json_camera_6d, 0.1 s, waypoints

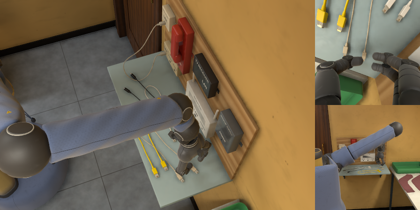R 131 208 1278, 16 52 84, 64 -70 31, 21, tips 0 -23 159, 15 21 160, -15 21 160. Base. Camera 1238, 0 -53 -85
{"arm": {"position": [0.131, 0.208, 1.278], "rotation": [-0.753, -0.482, 0.447, 0.637, -0.704, 0.314], "gripper": 0.021, "thumb": [0.000, -0.023, 0.159], "index": [0.015, 0.021, 0.160], "middle": [-0.015, 0.021, 0.160]}, "base": [0.000, 0.000, 0.000]}

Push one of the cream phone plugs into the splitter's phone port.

{"arm": {"position": [0.133, 0.218, 1.297], "rotation": [-0.747, -0.486, 0.453, 0.644, -0.700, 0.309], "gripper": 0.021, "thumb": [0.000, -0.023, 0.159], "index": [0.015, 0.022, 0.161], "middle": [-0.015, 0.021, 0.160]}, "base": [0.000, 0.000, 0.000]}
